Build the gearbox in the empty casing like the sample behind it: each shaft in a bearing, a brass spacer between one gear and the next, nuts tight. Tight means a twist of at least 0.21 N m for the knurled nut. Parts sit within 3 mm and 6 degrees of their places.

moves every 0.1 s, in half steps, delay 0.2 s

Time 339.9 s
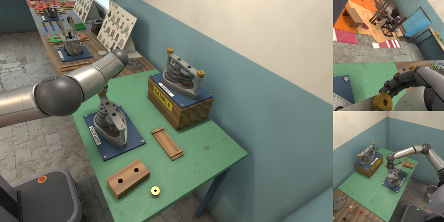C541 R446623413499600499412499548021t511522604i520555605m505557605r492537547e451568335

R499498504501548498500
R500498506501548498500
R500498506500540500500
R499498504500524500500t509529488
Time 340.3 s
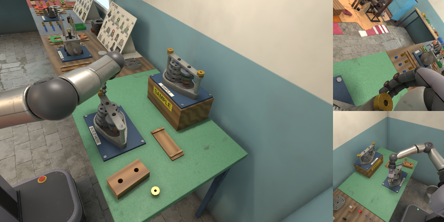C541 R446623413499600500430500571021t509522604i520555605m505557605r492537547e450565329

R499498504
hold
Rt512530488
hold
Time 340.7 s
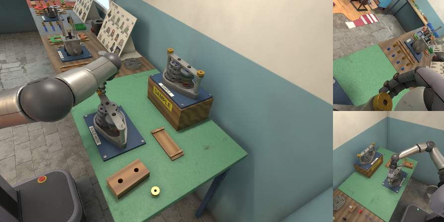C541 R446623413499600500435499576021t508522604i520554605m505557605r492537547e449564327

R499498504499504498500
R499498504499516498500
R499498504499532498500
R499498502499542498500t512530487
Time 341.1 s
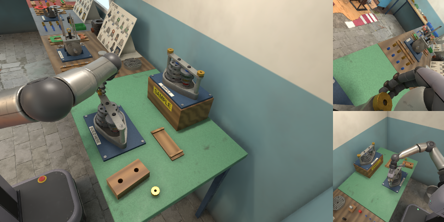C541 R446623413499600500437499578021t509522604i520554605m505556605r492537547e449564327

R499498502499548498500
R499498502499548498500
R499498504501546498500t513530487
R499498504501534498500
